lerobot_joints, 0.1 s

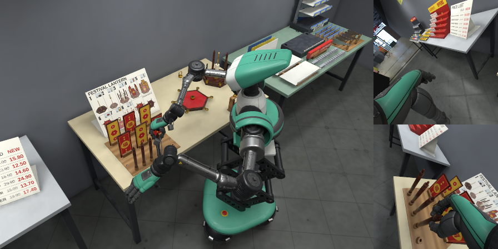R joints 103 9 -96 92 57 -81 87, 522 99 158, -1 0 -100, 100 0 -1, 11, tips 15 33 124, 23 58 125, 6 60 125, -10 40 66, -21 39 60. L joints 96 87 -60 91 72 -83 28, 494 553 330, 1 0 -100, -89 -45 -1, 96, tips 15 12 123, 21 -106 124, 4 -106 125, -13 -107 122, -28 -104 102. Torso joints 217. Base. Camera 290 1180 1323, 5 -72 -69, -100 -10 3
{"right_j1.pos": 102.7, "right_j2.pos": 8.9, "right_j3.pos": -95.8, "right_j4.pos": 91.8, "right_j5.pos": 56.8, "right_j6.pos": -81.2, "right_j7.pos": 87.1, "right_grip.pos": 12, "right_thumb_x.pos": 15.4, "right_thumb_y.pos": 32.6, "right_thumb_z.pos": 124.0, "right_index_x.pos": 23.5, "right_index_y.pos": 58.4, "right_index_z.pos": 125.2, "right_middle_x.pos": 6.4, "right_middle_y.pos": 59.7, "right_middle_z.pos": 125.1, "right_ring_x.pos": -10.0, "right_ring_y.pos": 40.2, "right_ring_z.pos": 65.8, "right_little_x.pos": -21.2, "right_little_y.pos": 39.2, "right_little_z.pos": 59.7, "left_j1.pos": 95.6, "left_j2.pos": 87.1, "left_j3.pos": -60.4, "left_j4.pos": 91.2, "left_j5.pos": 72.3, "left_j6.pos": -83.0, "left_j7.pos": 27.6, "left_grip.pos": 100, "left_thumb_x.pos": 15.1, "left_thumb_y.pos": 12.0, "left_thumb_z.pos": 123.1, "left_index_x.pos": 21.1, "left_index_y.pos": -105.7, "left_index_z.pos": 124.2, "left_middle_x.pos": 4.0, "left_middle_y.pos": -106.3, "left_middle_z.pos": 125.3, "left_ring_x.pos": -12.5, "left_ring_y.pos": -106.9, "left_ring_z.pos": 121.6, "left_little_x.pos": -28.1, "left_little_y.pos": -104.4, "left_little_z.pos": 102.2, "t1.pos": 217.1, "forward.pos": 0.0, "left.pos": 0.0, "turn_left.pos": 0.0}

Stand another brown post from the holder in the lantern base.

{"right_j1.pos": 103.3, "right_j2.pos": 8.9, "right_j3.pos": -95.0, "right_j4.pos": 91.8, "right_j5.pos": 57.5, "right_j6.pos": -81.8, "right_j7.pos": 86.6, "right_grip.pos": 0, "right_thumb_x.pos": 15.3, "right_thumb_y.pos": 38.6, "right_thumb_z.pos": 122.6, "right_index_x.pos": 23.5, "right_index_y.pos": 56.4, "right_index_z.pos": 124.3, "right_middle_x.pos": 6.3, "right_middle_y.pos": 59.9, "right_middle_z.pos": 124.5, "right_ring_x.pos": -10.0, "right_ring_y.pos": 40.2, "right_ring_z.pos": 63.3, "right_little_x.pos": -21.0, "right_little_y.pos": 38.9, "right_little_z.pos": 57.5, "left_j1.pos": 95.6, "left_j2.pos": 87.2, "left_j3.pos": -60.4, "left_j4.pos": 91.2, "left_j5.pos": 72.3, "left_j6.pos": -83.0, "left_j7.pos": 27.6, "left_grip.pos": 100, "left_thumb_x.pos": 15.1, "left_thumb_y.pos": 12.0, "left_thumb_z.pos": 123.1, "left_index_x.pos": 21.1, "left_index_y.pos": -105.7, "left_index_z.pos": 124.2, "left_middle_x.pos": 4.0, "left_middle_y.pos": -106.3, "left_middle_z.pos": 125.3, "left_ring_x.pos": -12.5, "left_ring_y.pos": -106.9, "left_ring_z.pos": 121.6, "left_little_x.pos": -28.1, "left_little_y.pos": -104.4, "left_little_z.pos": 102.2, "t1.pos": 217.1, "forward.pos": 0.0, "left.pos": 0.0, "turn_left.pos": 0.0}
